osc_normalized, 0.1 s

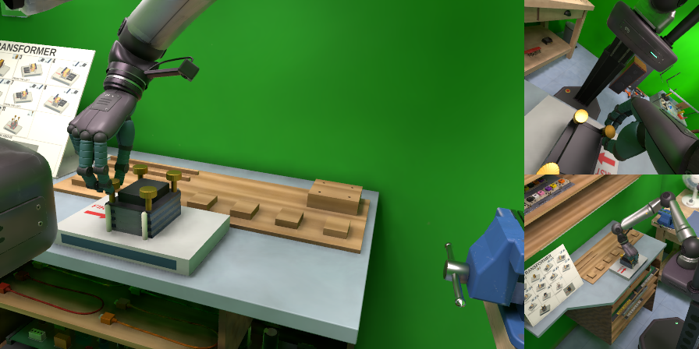R 406 64 109, 0 0 -100, -100 4 0, 17, tips 14 30 124, 24 63 125, 6 62 126, -10 43 56, -22 42 51. Base. Camera -103 -341 361, 89 29 -34, 33 -94 6

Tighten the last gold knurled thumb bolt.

[0.000, 0.000, 0.000, 0.000, 0.003, 0.335, 0.56, -0.001, -0.015, 0.001, 0.001, 0.013, 0.001, 0.001, 0.014, 0.002, 0.000, 0.000, 0.000, 0.000, 0.000, 0.000, 0.000, 0.000, 0.000]
